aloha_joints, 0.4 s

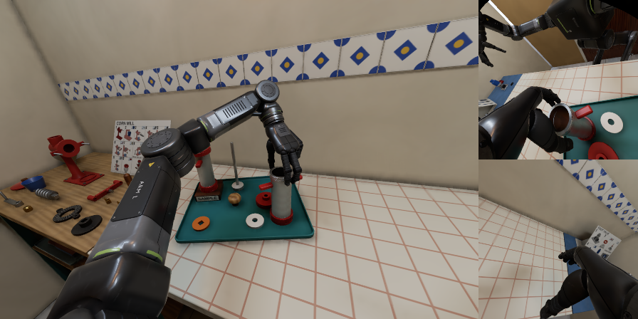R joints 117 43 -63 94 -103 105 -134, 528 -220 1140, -1 0 -100, 100 0 -1, 96, tips 15 -12 123, 21 106 124, 4 106 125, -13 107 122, -28 104 102. L joints 121 50 -97 65 137 -106 -86, 499 317 1027, -1 1 -100, 37 93 0, 75, tips 15 -1 124, 24 -91 125, 6 -92 125, -10 -42 58, -22 -41 53. Torso joints 189. Head 47 21. Camera 139 68 1301, 58 68 -46, 72 -69 -11
[2.112, 0.880, -1.701, 1.137, 2.390, -1.850, -1.503, 0.78, 0.015, -0.001, 0.124, 0.024, -0.091, 0.125, 0.006, -0.092, 0.125, -0.010, -0.042, 0.058, -0.022, -0.041, 0.053, 2.043, 0.750, -1.100, 1.641, -1.795, 1.826, -2.337, 1.00, 0.015, -0.012, 0.123, 0.021, 0.106, 0.124, 0.004, 0.106, 0.125, -0.013, 0.107, 0.122, -0.028, 0.104, 0.102, 0.189, 0.813, 0.369]

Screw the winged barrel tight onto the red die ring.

[2.269, 1.143, -1.796, 1.547, 2.184, -1.338, -0.662, 0.80, 0.015, -0.001, 0.124, 0.024, -0.092, 0.125, 0.006, -0.093, 0.125, -0.010, -0.040, 0.064, -0.022, -0.040, 0.058, 2.043, 0.750, -1.100, 1.640, -1.796, 1.825, -2.338, 1.00, 0.015, -0.012, 0.123, 0.021, 0.106, 0.124, 0.004, 0.106, 0.125, -0.013, 0.107, 0.122, -0.028, 0.104, 0.102, 0.189, 0.813, 0.369]
